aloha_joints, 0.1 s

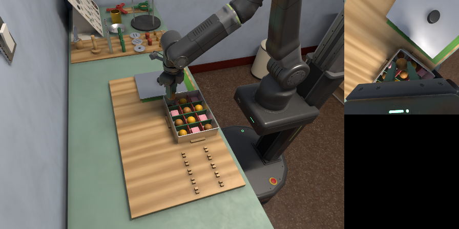R joints 2 34 92 0 54 45, 520 -78 114, -1 0 -100, -72 -69 1, 29. Torso joints 427. Base. Camera 721 536 749, -21 -61 -77, -96 28 3
[0.027, 0.599, 1.602, -0.001, 0.945, 0.782, 0.27, 0.427, 0.000, 0.000, 0.000]

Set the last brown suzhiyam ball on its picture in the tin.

[0.028, 0.603, 1.607, -0.002, 0.933, 0.782, 0.25, 0.427, 0.000, 0.000, 0.000]
